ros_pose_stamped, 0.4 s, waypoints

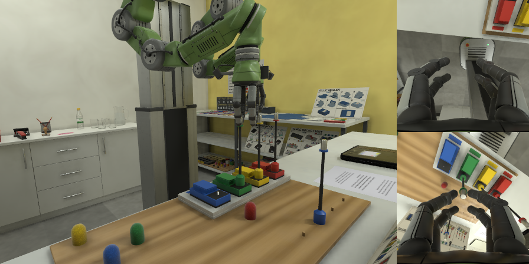R 399 -151 985, 0 0 -100, -40 92 0, 17, tips 18 -17 147, 18 17 147, -18 17 146, -18 -17 146. L 221 180 993, 0 0 -100, -4 -100 0, 49, tips 18 33 147, 18 -32 147, -18 -32 147, -18 32 147. Base. Camera 727 -676 1057, -68 71 -17, 72 69 -3
right_pose: {position: {x: 0.3995, y: -0.1505, z: 0.9855}, orientation: {x: 0.202, y: -0.979, z: 0.002, w: 0.000}}
right_gripper: {position: 0.0175}
right_thumb: {thumb_x: 0.0182, thumb_y: -0.0166, thumb_z: 0.1471}
right_index: {index_x: 0.0184, index_y: 0.0169, index_z: 0.1465}
right_middle: {middle_x: -0.0184, middle_y: 0.0166, middle_z: 0.1462}
right_ring: {ring_x: -0.0184, ring_y: -0.0167, ring_z: 0.1464}
left_pose: {position: {x: 0.2207, y: 0.1798, z: 0.9934}, orientation: {x: -1.000, y: 0.019, z: -0.001, w: 0.002}}
left_gripper: {position: 0.0493}
left_thumb: {thumb_x: 0.0184, thumb_y: 0.0328, thumb_z: 0.1465}
left_index: {index_x: 0.0184, index_y: -0.0325, index_z: 0.1466}
left_middle: {middle_x: -0.0184, middle_y: -0.0325, middle_z: 0.1466}
left_ring: {ring_x: -0.0184, ring_y: 0.0325, ring_z: 0.1466}
base: {forward: 0.0000, left: 0.0000, turn_left: 0.000}

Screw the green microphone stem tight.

right_pose: {position: {x: 0.3859, y: -0.1398, z: 0.9856}, orientation: {x: 0.633, y: -0.774, z: 0.002, w: 0.001}}
right_gripper: {position: 0.0173}
right_index: {index_x: 0.0184, index_y: 0.0173, index_z: 0.1467}
right_middle: {middle_x: -0.0184, middle_y: 0.0160, middle_z: 0.1462}
right_ring: {ring_x: -0.0184, ring_y: -0.0164, ring_z: 0.1463}
left_pose: {position: {x: 0.2206, y: 0.1797, z: 0.9934}, orientation: {x: -1.000, y: 0.019, z: -0.001, w: 0.001}}
left_gripper: {position: 0.0496}
left_thumb: {thumb_x: 0.0184, thumb_y: 0.0332, thumb_z: 0.1470}
left_index: {index_x: 0.0184, index_y: -0.0324, index_z: 0.1469}
left_middle: {middle_x: -0.0184, middle_y: -0.0324, middle_z: 0.1469}
left_ring: {ring_x: -0.0184, ring_y: 0.0324, ring_z: 0.1469}
base: {forward: 0.0001, left: 0.0001, turn_left: 0.000}
